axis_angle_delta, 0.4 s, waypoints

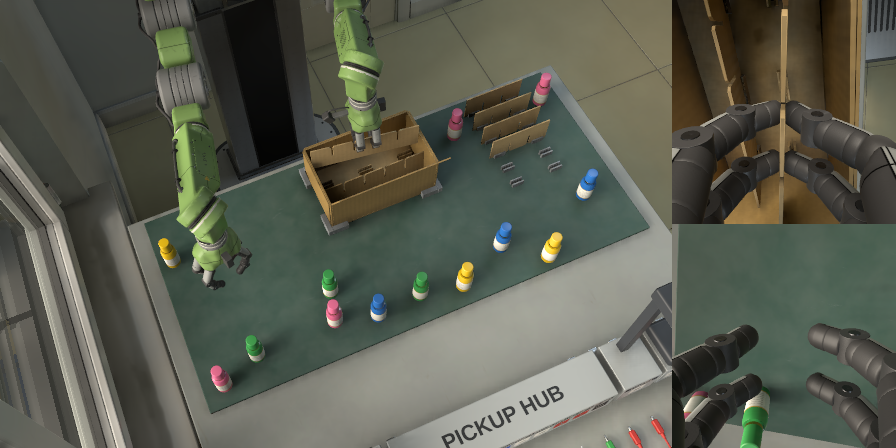R 586 -292 156, 0 0 -100, -26 96 0, 31, tips 19 -23 146, 18 23 147, -18 23 146, -18 -24 147. L 407 108 152, 1 2 -100, -99 15 0, 0, tips 18 5 146, 18 -7 146, -18 -7 145, -18 6 145. Base. Camera 1333 -285 1647, -45 15 -88, 39 92 -4

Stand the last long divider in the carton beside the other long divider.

right position: 0.0 0.0 0.0; gripper: 3.1; thumb: 0.0 0.0 0.0; index: 0.0 0.0 -0.1; middle: 0.0 0.0 0.0; ring: 0.0 0.0 -0.1
left position: 0.0 0.0 -4.2; rotation: -0.03 0.00 1.00 8.3; thumb: 0.0 -2.3 -1.5; index: 0.0 3.4 -2.2; middle: 0.0 3.2 -2.1; ring: 0.0 -2.9 -1.8
base: 0.0 0.0 0.0
